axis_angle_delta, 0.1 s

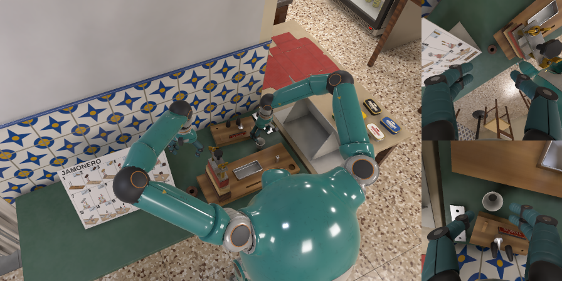R 485 -171 97, 1 1 -100, -28 96 0, 61, tips 0 -39 146, 12 38 147, -12 39 147. L 384 237 343, 1 -1 -100, -63 -78 0, 66, tips 0 42 145, 12 -41 147, -12 -42 147. Base. Camera -244 409 1336, 53 -23 -82, -41 -91 -1

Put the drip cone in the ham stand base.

right position: 0.0 0.0 0.0; gripper: 6.2; thumb: 0.0 0.0 0.0; index: 0.0 0.0 0.0; middle: 0.0 0.0 0.0
left position: 0.5 5.7 -0.1; rotation: 0.11 0.05 0.99 6.6; gripper: 6.6; thumb: 0.0 0.0 0.0; index: 0.0 0.0 0.0; middle: 0.0 0.0 0.0
base: 0.0 0.0 0.0
